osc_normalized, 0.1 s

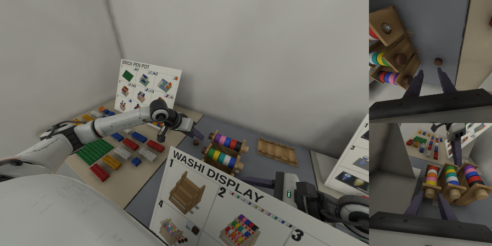R 406 -17 62, 9 79 -61, 99 -2 12, 47. L 543 210 78, 53 -35 -77, 10 93 -35, 47. Base. Camera 144 44 514, 67 39 -63, 51 -86 0

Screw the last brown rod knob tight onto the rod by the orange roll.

[0.000, 0.000, 0.000, 0.000, 0.000, 0.000, 0.27, 0.026, 0.015, -0.015, 0.140, -0.055, -0.054, 0.27, 0.000, 0.000, 0.000]
